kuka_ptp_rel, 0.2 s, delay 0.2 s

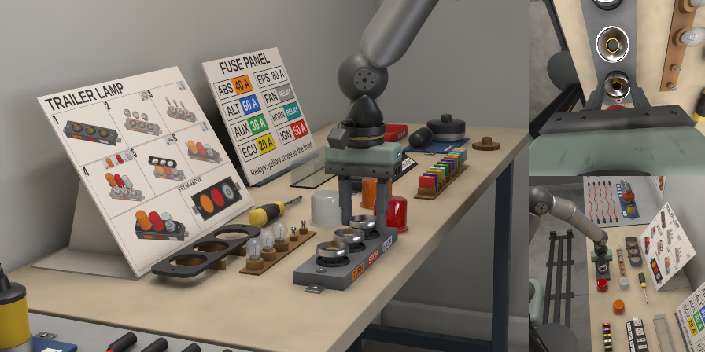R joints 77 30 7 117 -6 33 -66, 186 -423 47, 0 0 -100, 0 -100 0, 46. Torso joints 488. Camera 1404 18 425, -87 -44 -23, -44 90 -4

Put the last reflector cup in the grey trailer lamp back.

GRIP(41.1)
